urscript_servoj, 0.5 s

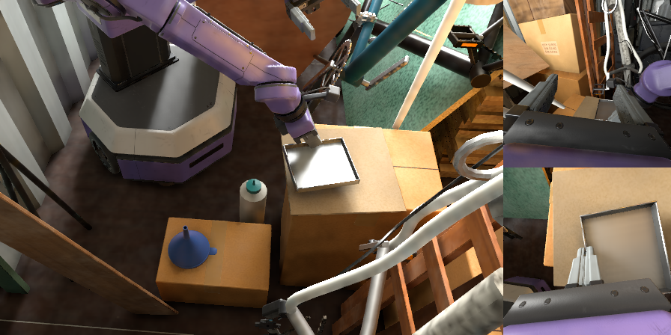R joints 117 0 34 70 -7 -38 153, 630 31 518, 24 42 -87, 87 -49 -1, 2. L joints 145 48 38 138 -12 67 85, 547 128 743, 97 -24 -7, -25 -93 -28, 94. Torso joints 331. Camera 1017 -520 1289, -43 41 -80, 66 75 3
servoj([2.0438, -0.0021, 0.6018, 1.2131, -0.1155, -0.6574, 2.6788]) # right
rq_move(249) # right
servoj([2.5245, 0.8339, 0.6665, 2.4023, -0.2077, 1.1683, 1.4916]) # left
rq_move(0) # left
set_torso([0.331])

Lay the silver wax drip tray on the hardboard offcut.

servoj([1.8513, -0.1580, 0.6334, 0.8742, -0.0775, -0.7841, 2.6634]) # right
rq_move(255) # right
servoj([2.5246, 0.8346, 0.6665, 2.4028, -0.2092, 1.1678, 1.4919]) # left
